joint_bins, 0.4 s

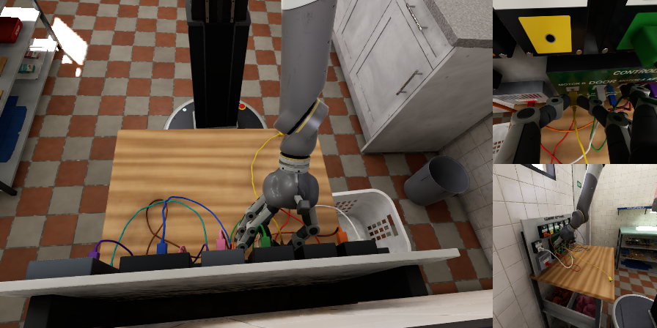R joints -2 59 7 103 40 -33 79, 754 46 958, 68 -10 -73, -18 -98 -3, 10, tips 0 -20 175, 30 97 175, 0 13 177, -30 94 176. Torso joints 966. Camera 862 -120 1565, -45 17 -88, 16 98 11

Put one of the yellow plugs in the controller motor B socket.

127 131 126 122 129 133 125 0 128 128 128 128 128 128 128 128 128 128 128 128 128
